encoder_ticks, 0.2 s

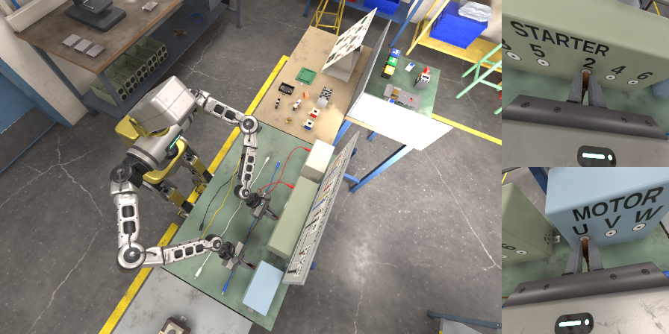R joints 95 51 -118 98 25 -40 -91, 617 -264 66, 82 1 -57, 1 -100 0, 12. L joints 91 3 -114 77 35 -64 -79, 616 -24 65, 83 1 -56, 1 -100 0, 12. Torso joints 404. Base. Camera 590 -338 1154, -16 40 -90, 89 46 5
3126,2623,700,3158,2331,1588,1012,12,3079,2086,752,2928,2442,1321,1150,12,404,0,0,2048

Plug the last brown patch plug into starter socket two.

3120,2604,703,3120,2336,1605,1008,1,3071,2078,752,2890,2439,1344,1137,0,404,0,0,2048
